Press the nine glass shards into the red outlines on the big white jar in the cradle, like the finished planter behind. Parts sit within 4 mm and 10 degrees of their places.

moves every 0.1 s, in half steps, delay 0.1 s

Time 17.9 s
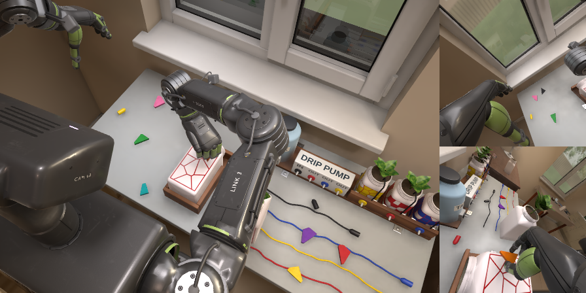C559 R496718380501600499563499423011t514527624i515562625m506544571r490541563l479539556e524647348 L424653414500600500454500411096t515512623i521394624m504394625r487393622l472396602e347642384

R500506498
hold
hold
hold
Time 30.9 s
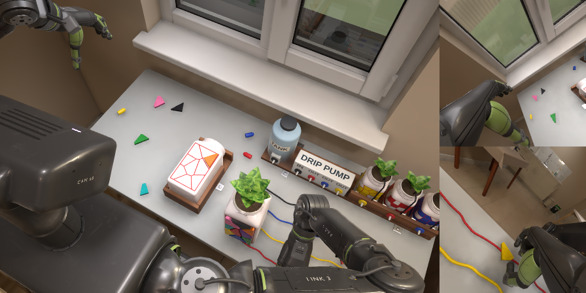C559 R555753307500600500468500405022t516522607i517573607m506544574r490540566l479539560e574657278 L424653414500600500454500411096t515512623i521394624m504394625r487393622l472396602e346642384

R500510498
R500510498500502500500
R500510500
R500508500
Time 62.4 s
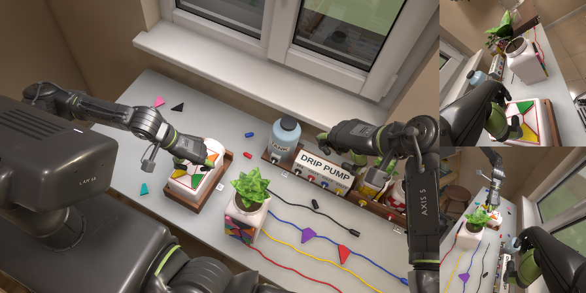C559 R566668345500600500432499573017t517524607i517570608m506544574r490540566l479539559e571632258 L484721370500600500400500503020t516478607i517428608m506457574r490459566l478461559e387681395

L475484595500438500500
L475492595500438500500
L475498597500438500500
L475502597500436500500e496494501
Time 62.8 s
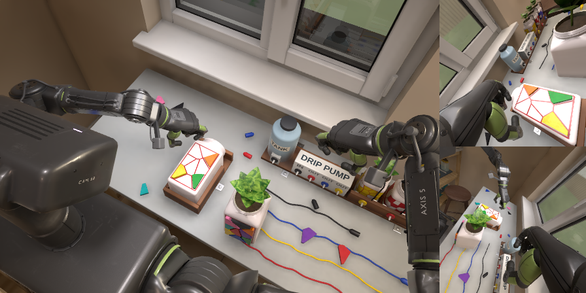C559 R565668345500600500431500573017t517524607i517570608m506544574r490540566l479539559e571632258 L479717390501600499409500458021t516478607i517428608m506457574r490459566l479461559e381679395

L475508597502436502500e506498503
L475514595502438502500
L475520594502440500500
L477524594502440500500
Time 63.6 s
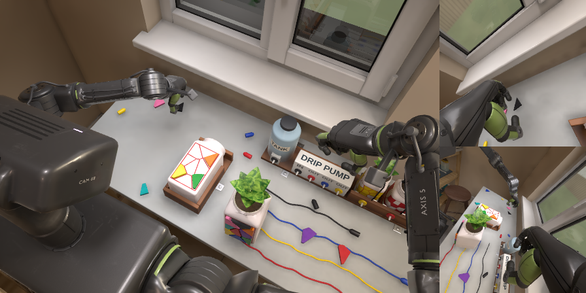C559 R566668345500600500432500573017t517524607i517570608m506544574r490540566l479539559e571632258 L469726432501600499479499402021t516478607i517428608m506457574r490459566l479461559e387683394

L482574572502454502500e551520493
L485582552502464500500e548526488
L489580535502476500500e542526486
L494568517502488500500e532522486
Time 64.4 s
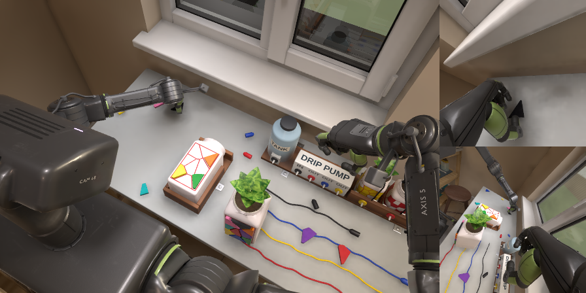C559 R566668345500600500431499573017t517524607i517570608m506544574r490540566l479539559e571632258 L465753450500600500519500402021t516478607i517428608m506457574r490459566l479461559e401691390

hold
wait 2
L496502497
L497506495500498500500
L497506494
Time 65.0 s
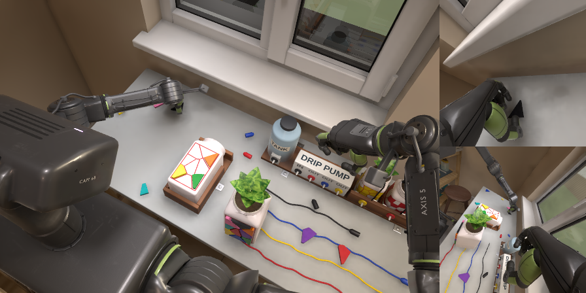C559 R566668345500600500432499573017t517524607i517570608m506544574r490540566l479539559e571632258 L465753450500600500519500402021t516478607i517428608m506457574r490459566l479461559e401691390

L497506494
L495506495
L495506495500498500500
L497506495
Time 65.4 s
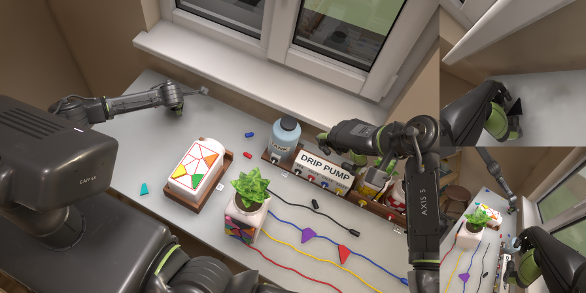C559 R566668345500600500431499573017t517524607i517570608m506544574r490540566l479539559e571632258 L464755449500600500520500402021t516478607i517428608m506457574r490459566l479461559e401692390

L497506495
L496506497
L494506499
L496506501
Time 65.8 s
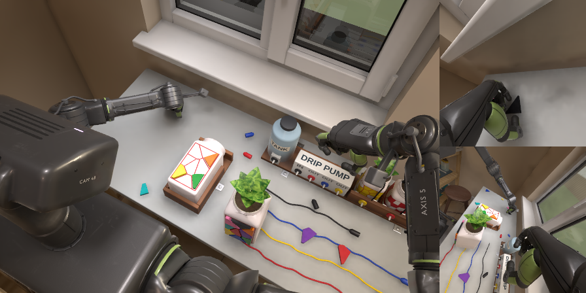C559 R566668345500600500431499573017t517524607i517570608m506544574r490540566l479539559e571632258 L464757448500600500520500402021t516478607i517428608m506457574r490459566l479461559e401692389

L496506501
L496506499
L494508501
L494506501
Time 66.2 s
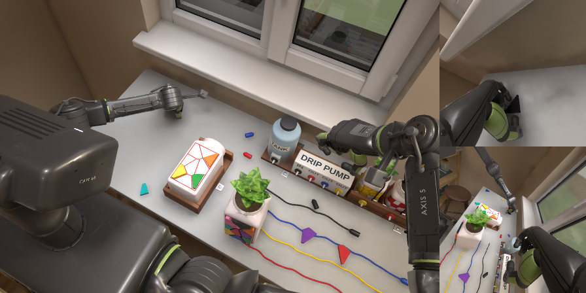C559 R566668345500600500431500573017t517524607i517570608m506544574r490540566l479539559e571632258 L464758449500600500520500402021t516478607i517428608m506457574r490459566l479461559e401693389

L496506499
L496506499i500499500
L498498498
hold
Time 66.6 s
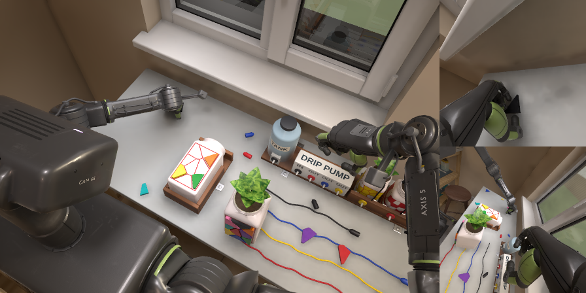C559 R566668345500600500431499573017t517524607i517570608m506544574r490540566l479539559e571632258 L463759449500600500520500402020t516478606i517429607m506457574r490459566l479461559e401693389

hold
hold
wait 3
Lt501495500i501504501
Li501505500
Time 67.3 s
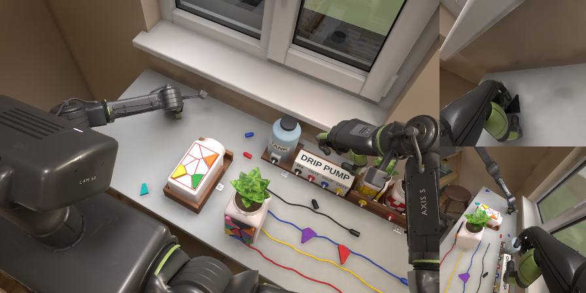C559 R566668345500600500431500573017t517524607i517570608m506544574r490540566l479539559e571632258 L463759449500600500520500402021t516478607i517428607m506457574r490459566l479461559e401693389

Li500505500
Li500505500
Lt500499500i500505500
Lt500498500i501505500
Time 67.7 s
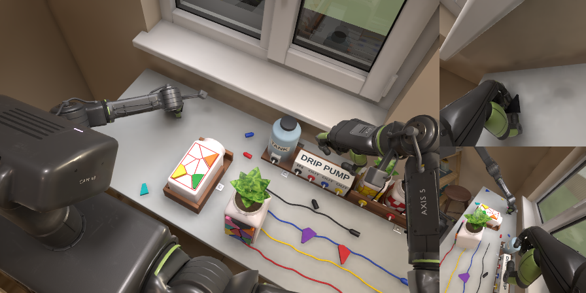C559 R566668345500600500431500573017t517524607i517570608m506544574r490540566l479539559e571632258 L463759449500600500520500402013t517473607i517434608m506457574r490459566l479461559e401693389

Li500501500
Lt500499499i500501499r500500499l500500499
Lm500500497r500500497l500500498
Lt500498499i500503499l500500497
Lm500500497r500500497
Lm500500497l500499498
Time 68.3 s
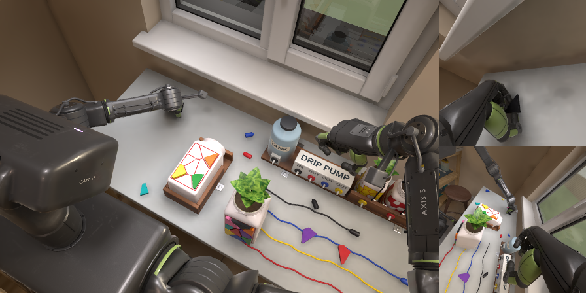C559 R566668345500600500432499573017t517524607i517570608m506544574r490540566l479539559e571632258 L463759449500600500520500402011t517472606i518436607m506457571r490459563l479461557e401693389

Lr499499498
L498496500
L498486500l500500499
L498470500
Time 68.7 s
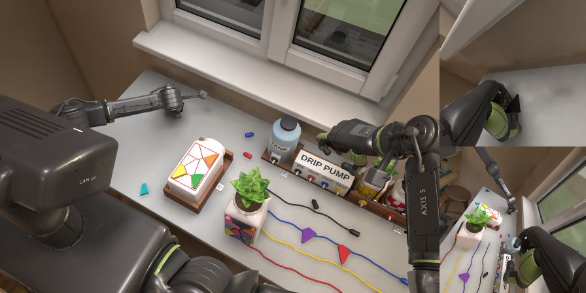C559 R566668345500600500432499573017t517524607i517570608m506544574r490540566l479539559e571632258 L463759449500600500520500402010t517472607i518436608m506457569r490459561l479460556e401693389

L499448496
L503428490500504500500
L509410479500512500500
L515400466498518500500e473468519
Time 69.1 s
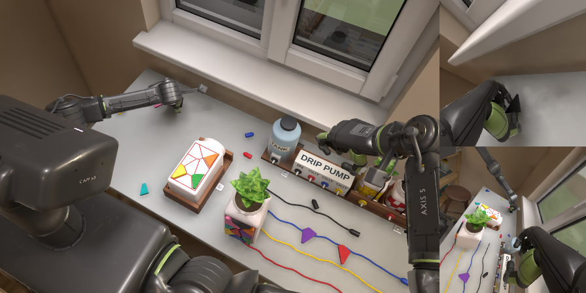C559 R566668345500600500431500573017t517524607i517570608m506544574r490540566l479539559e571632258 L464749448500600500519500402010t517472607i518436608m506457568r490459561l478460555e398691390

L521402450498526498500e475466519
L527412437498534500500
L532428426500540500500
L537440418500542500500
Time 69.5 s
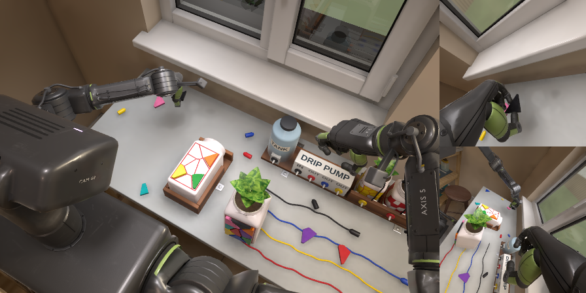C559 R566668345500600500431499573017t517524607i517570608m506544574r490540566l479539559e571632258 L468729438500600500501500400010t517472607i518436608m506457568r490459561l478460555e393684394

L540452413498546500500
L541462409498548500500
L541474407498550500500e505492505
L541484405500550500500
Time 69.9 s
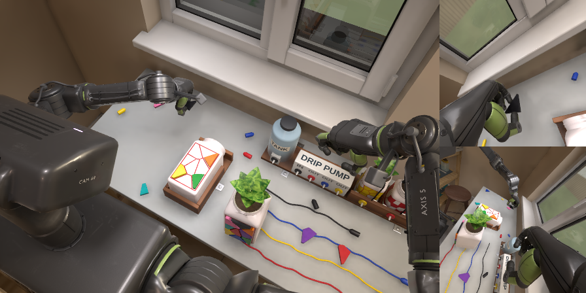C559 R566668345500600500431499573017t517524607i517570608m506544574r490540566l479539559e571632258 L477719420500600500468500405010t517472607i518436608m506457568r490459561l478460555e392683395

L541496405500550500500
L541508407498548500500
L538520416498544498500
L530530429498536498500
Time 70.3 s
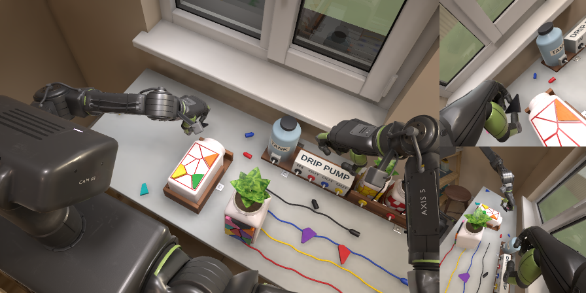C559 R566668345500600500432499573017t517524607i517570608m506544574r490540566l479539559e571632258 L486718399500600500436500423010t517472607i518436608m506457568r490459561l478460555e395683395

L519538452498524500500
L507538475500514500500
L501528490
L498518498
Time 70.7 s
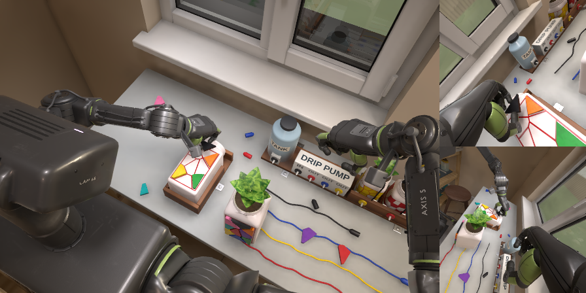C559 R566668345500600500432499573017t517524607i517570608m506544574r490540566l479539559e571632258 L491726389500600500422500438010t517472607i518436608m506457568r490459561l478460555e397688392

L498508500
Le499494504
hold
hold
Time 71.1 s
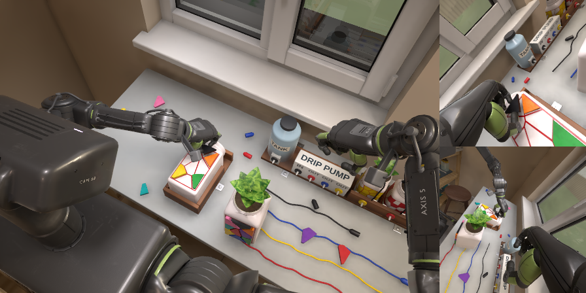C559 R566668345500600500431500573017t517524607i517570608m506544574r490540566l479539559e571632258 L492728388500600500422500438010t517472607i518436608m506457568r490459561l478460555e397688392

hold
hold
hold
L496496499
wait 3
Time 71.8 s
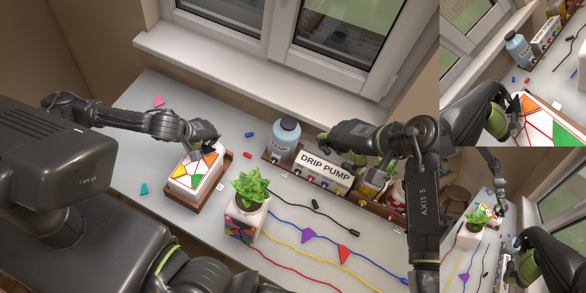C559 R566668345500600500431499573017t517524607i517570608m506544574r490540566l479539559e571632258 L491728388500600500422500438010t517472607i518436608m506457568r490459561l478460555e397688392

L498500500500502500500
L498504502500506500500
L496508501
L496510499
L498510500
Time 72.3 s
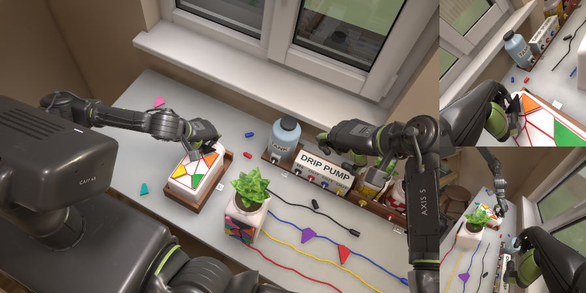C559 R566668345500600500432499573017t517524607i517570608m506544574r490540566l479539559e571632258 L491729389500600500420500440010t517472607i518436608m506457568r490459561l478460555e396688392

L498510500
L498506498
L498502498
hold
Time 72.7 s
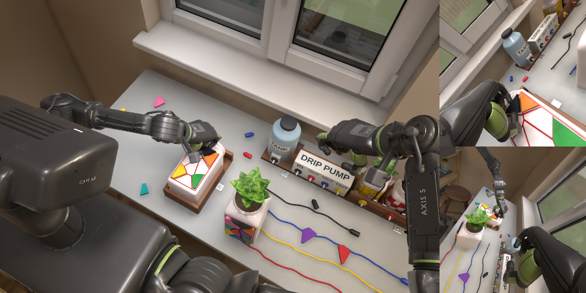C559 R566668345500600500431499573017t517524607i517570608m506544574r490540566l479539559e571632258 L491731389500600500420500440010t517472607i518436608m506457568r490459561l478460555e396689392

hold
L496498499
L496498499500502498500
L496500499
hold
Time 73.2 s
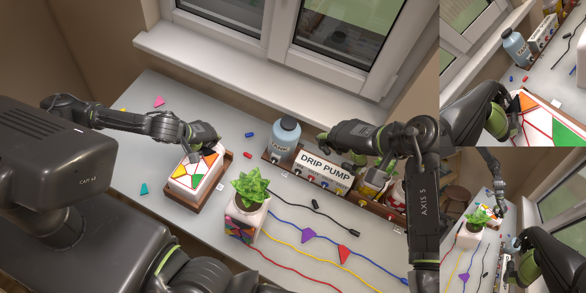C559 R566668345500600500432499573017t517524607i517570608m506544574r490540566l479539559e571632258 L491732389500600500420500440010t517472607i518436608m506457568r490459561l478460555e396689391

L496502501
L498502502
L498502500
L498498500
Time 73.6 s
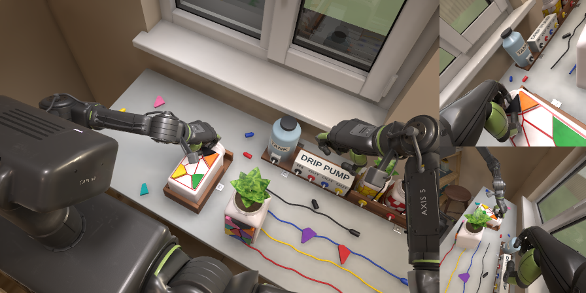C559 R566668345500600500431499573017t517524607i517570608m506544574r490540566l479539559e571632258 L491732389501600500419500441010t517472607i518436608m506457568r490459561l478460555e395689391

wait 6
Lt500499500i500501500
Lt500501500i500499500
Lt500503500i500497500
Lt499505501i499495500
Lt499504500
L496498497t500502500
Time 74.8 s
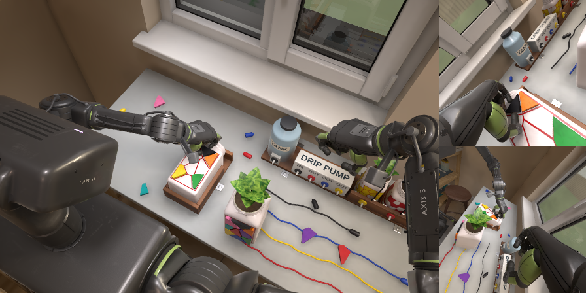C559 R566668345500600500432499573017t517524607i517570608m506544574r490540566l479539559e571632258 L491732389501600500419500441014t517474607i517433608m506457568r490459561l478460555e395689391

Li500499500
Lt500503500i500496500m500500501r500500501l500500501
L498488500t499506500i499492500m500500503r500500502l500500502
L498472500i499494500m500500504
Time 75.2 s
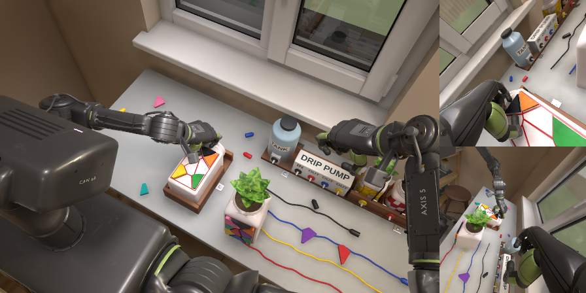C559 R566668345500600500431500573017t517524607i517570608m506544574r490540566l479539559e571632258 L491732389501600500419501441019t517477607i517430608m506457569r490459561l478460555e395689391

L490452513500504500500m500500504r500500502l500500502
L480440530502508502500r500500502
L462444559504512503500r500500502
L446456584506516503500l501500501
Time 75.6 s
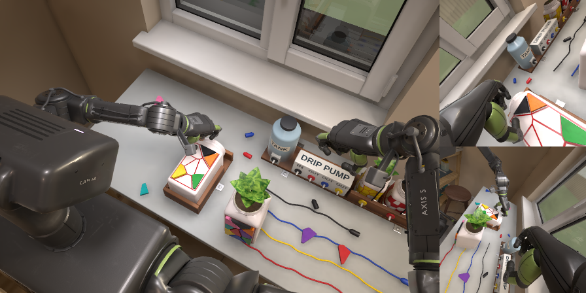C559 R566668345500600500431499573017t517524607i517570608m506544574r490540566l479539559e571632258 L489724392500600501418500443027t516482607i516424608m506457573r490459564l478460558e394685394

L434470598507520505500m500500501r500501501
L432484602509522505500r500501501
L433496604510522503500l500501501
L433506604510522503500
